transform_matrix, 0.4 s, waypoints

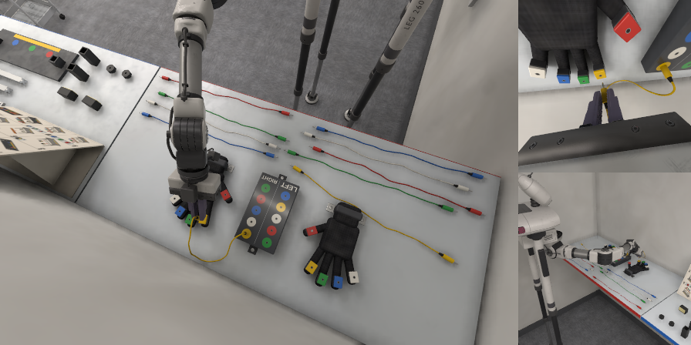R 913 -91 938, 62 22 -75, -35 94 -1, 11. Base. Camera 873 119 1534, -21 -21 -95, -50 86 -7
matrix: -0.704 -0.352 0.617 0.913 -0.273 0.936 0.222 -0.091 -0.656 -0.012 -0.755 0.938; gripper: 0.011
base: 0.000 0.000 0.000

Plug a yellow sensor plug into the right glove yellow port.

matrix: -0.705 -0.351 0.616 0.912 -0.273 0.936 0.221 -0.092 -0.655 -0.012 -0.756 0.933; gripper: 0.000
